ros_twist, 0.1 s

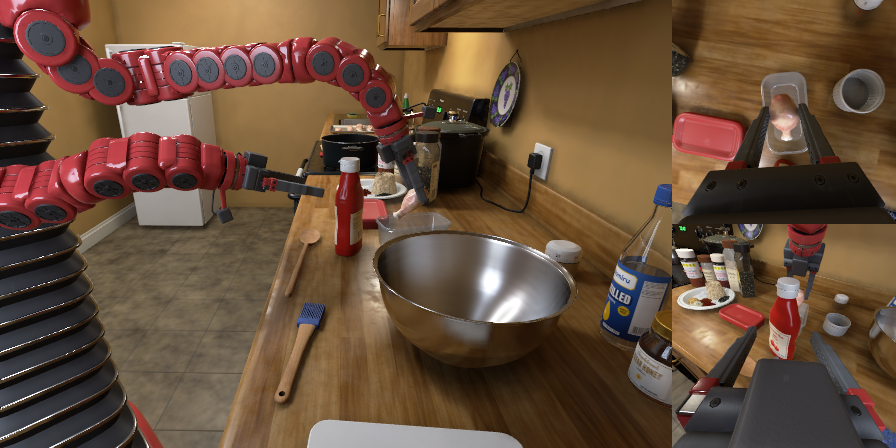R 487 474 159, 28 92 -29, 96 -29 0, 80. L 597 691 123, 21 37 -90, 86 -50 0, 42. Camera 1067 -11 374, -67 65 -37, 70 72 0

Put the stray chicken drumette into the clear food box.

right_twist: {linear: {x: 0.000, y: 0.000, z: 0.000}, angular: {x: 0.00, y: 0.00, z: 0.00}}
right_gripper: {position: 0.080}
left_twist: {linear: {x: 0.003, y: 0.006, z: -0.124}, angular: {x: 0.00, y: 0.00, z: 0.00}}
left_gripper: {position: 0.039}
